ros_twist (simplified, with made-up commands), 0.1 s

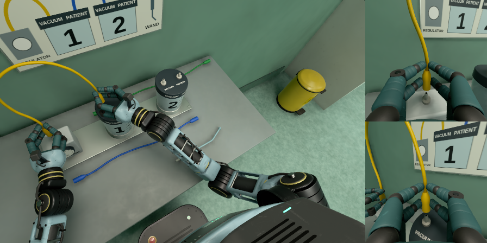R 606 77 261, 84 54 0, 54 -84 0, 2, tips 19 -11 132, 19 8 131, -19 12 130, -19 -13 130. L 591 266 206, 99 -13 0, -13 -99 0, 2, tips 19 11 131, 19 -7 132, -19 -11 130, -19 14 130. Base. Camera 184 105 831, 35 -33 -88, -49 -86 13

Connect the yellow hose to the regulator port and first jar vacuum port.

right_twist: {linear: {x: 0.001, y: -0.008, z: -0.010}, angular: {x: 0.06, y: -0.08, z: 0.00}}
right_gripper: {position: 0.000}
right_thumb: {thumb_x: 0.000, thumb_y: 0.000, thumb_z: 0.000}
right_index: {index_x: 0.000, index_y: 0.000, index_z: 0.000}
right_middle: {middle_x: 0.000, middle_y: 0.000, middle_z: 0.000}
right_ring: {ring_x: 0.000, ring_y: 0.000, ring_z: 0.000}
left_twist: {linear: {x: 0.001, y: 0.001, z: -0.009}, angular: {x: -0.04, y: -0.17, z: 0.00}}
left_gripper: {position: 0.000}
left_thumb: {thumb_x: 0.000, thumb_y: 0.000, thumb_z: 0.000}
left_index: {index_x: 0.000, index_y: 0.000, index_z: 0.000}
left_middle: {middle_x: 0.000, middle_y: 0.000, middle_z: 0.000}
left_ring: {ring_x: 0.000, ring_y: 0.000, ring_z: 0.000}
cmd_vel: {linear: {x: 0.000, y: 0.000}, angular: {z: 0.00}}
